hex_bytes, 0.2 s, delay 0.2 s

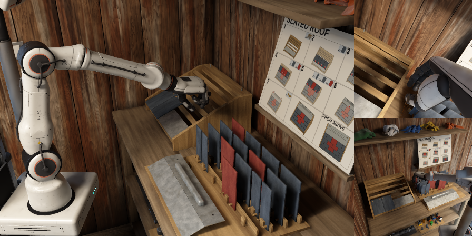R 53 701 1463, 23 94 27, 87 -32 37, 18, tips 21 47 176, 33 86 178, 9 86 178, -14 57 94, -30 55 85. Base. Camera 928, -2 46 89, 100 4 0

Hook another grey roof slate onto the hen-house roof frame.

5C18357E593474C869DE7800800800800800800800800800800800800800800800800800800
